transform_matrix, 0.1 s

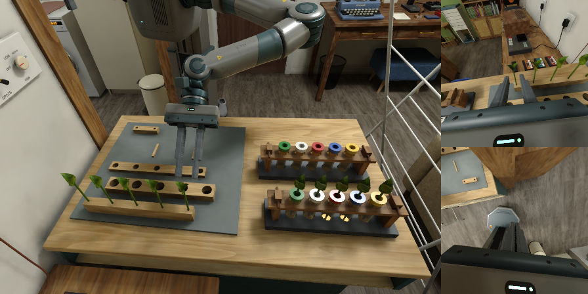R 373 -141 1260, 0 0 -100, 0 -100 0, 2. L 710 493 1031, 77 24 -59, 31 -95 2, 29. Base. Camera 998 744 1485, -62 -33 -71, -43 90 -5
right matrix: 1.000 -0.002 -0.001 0.373 -0.002 -1.000 -0.003 -0.141 -0.001 0.003 -1.000 1.260; gripper: 0.002
left matrix: 0.555 0.312 0.772 0.710 0.200 -0.950 0.240 0.493 0.808 0.021 -0.589 1.031; gripper: 0.029
base: 0.000 0.000 0.000

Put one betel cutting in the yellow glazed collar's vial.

right matrix: 1.000 -0.002 -0.002 0.373 -0.002 -1.000 -0.003 -0.141 -0.002 0.003 -1.000 1.259; gripper: 0.006
left matrix: 0.549 0.311 0.776 0.731 0.193 -0.950 0.245 0.499 0.813 0.015 -0.581 1.014; gripper: 0.026
